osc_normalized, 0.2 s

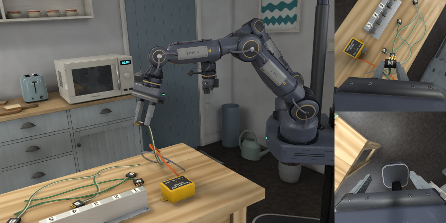R 441 61 166, 0 0 -100, 0 -100 0, 110. L 615 500 220, 25 24 -94, 94 -31 17, 32. Camera 255 1403 522, 27 -92 -28, -96 -27 -7

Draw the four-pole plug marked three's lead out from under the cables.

[0.000, 0.000, 0.000, 0.000, 0.000, 0.000, -1.00, -0.016, 0.051, 0.207, -0.006, -0.094, 0.198, 0.99]
